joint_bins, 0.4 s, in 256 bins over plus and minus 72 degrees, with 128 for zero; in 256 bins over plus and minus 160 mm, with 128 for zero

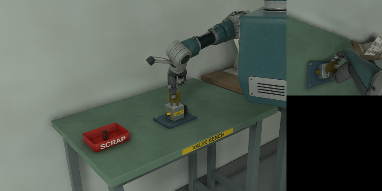R joints 78 55 -96 122 46 -103 126, 469 -225 117, 0 1 -100, 53 -85 -1, 34, tips 17 23 124, 24 71 125, 6 73 125, -10 42 56, -22 42 51. Torso joints 767. Base. Camera -107 854 604, 52 -77 -37, -84 -54 -6

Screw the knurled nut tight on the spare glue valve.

139 116 118 111 159 117 173 53 128 128 128 128 128 128 128 128 128 128 128 128 128 128 128 127 128 128 128
